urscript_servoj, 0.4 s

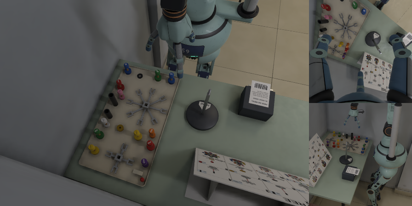R joints 0 -4 121 0 59 -90, 345 2 1138, 0 0 -100, 0 100 0, 142, tips 0 -82 147, 71 41 147, -71 41 147. Torso joints 313. Base. Camera 775 122 1677, -41 -20 -89, -32 95 -7
servoj([-0.0054, -0.0779, 2.1076, -0.0008, 1.0259, -1.5651])
rq_move(0)
set_thumb([0.000, -0.082, 0.147])
set_index([0.071, 0.041, 0.147])
set_middle([-0.071, 0.041, 0.147])
set_torso([0.313])
set_base([0.000, 0.000, 0.0000])

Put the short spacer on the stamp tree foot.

servoj([0.0223, -0.0037, 2.0749, -0.0496, 1.0167, -1.4225])
rq_move(43)
set_thumb([0.000, -0.067, 0.146])
set_index([0.056, 0.033, 0.146])
set_middle([-0.056, 0.033, 0.146])
